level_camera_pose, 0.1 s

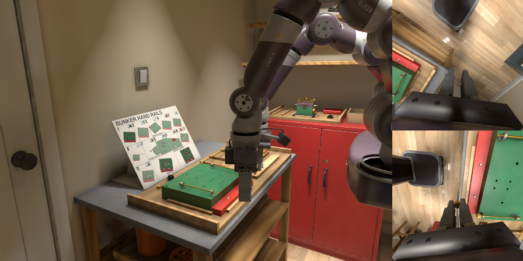R 194 359 915, 0 100 0, -95 0 31, 15. L 108 314 626, 1 100 0, -15 0 -99, 20. Base. Camera 494, -1 24 97, 100 3 0
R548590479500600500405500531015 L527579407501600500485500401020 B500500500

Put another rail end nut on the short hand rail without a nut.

R548590478500600500406500534000 L526579408501600500484500401020
